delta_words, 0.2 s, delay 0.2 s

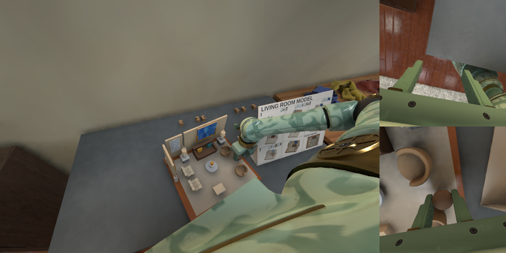R 238 594 327, 2 100 0, 88 -1 48, 31. L -433 331 11, 0 100 0, 95 1 31, 70. Base. Head -30 49. Camera 651, 0 75 66, 100 0 0

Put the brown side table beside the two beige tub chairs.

R left 1 down 11 tipaway 0 close 10 L right 0 B500500500
